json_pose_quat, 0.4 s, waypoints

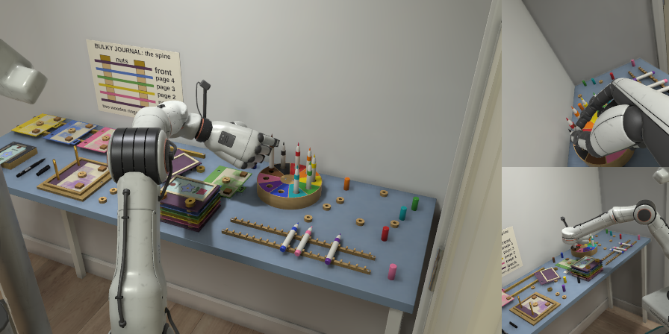R 686 344 138, 86 10 -50, 9 -100 -3, 0, tips 30 53 178, 31 80 176, 8 57 90, -14 54 84, -31 53 78. Base. Camera -168 -559 811, 56 65 -52, 75 -66 0
{"arm": {"position": [0.686, 0.344, 0.138], "rotation": [0.038, -0.867, -0.030, -0.496], "gripper": 0.000, "thumb": [0.030, 0.053, 0.178], "index": [0.031, 0.080, 0.176], "middle": [0.008, 0.057, 0.090], "ring": [-0.014, 0.054, 0.084], "little": [-0.031, 0.053, 0.078]}, "base": [0.000, 0.000, 0.000]}

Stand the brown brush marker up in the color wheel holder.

{"arm": {"position": [0.686, 0.343, 0.126], "rotation": [0.037, -0.867, -0.031, -0.496], "thumb": [0.031, 0.060, 0.176], "index": [0.030, 0.075, 0.175], "middle": [0.008, 0.056, 0.091], "ring": [-0.014, 0.054, 0.083], "little": [-0.030, 0.053, 0.078]}}
